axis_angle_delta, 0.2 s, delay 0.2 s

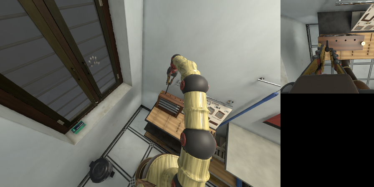R 818 73 469, 5 -2 -100, -35 -94 0, 15. Base. Camera 59 210 1157, 62 14 -77, 22 -97 0

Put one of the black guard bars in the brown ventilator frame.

position: 0.0 0.1 -5.5; rotation: -0.02 -1.00 -0.05 0.1; gripper: 0.6
base: 0.0 0.0 0.0
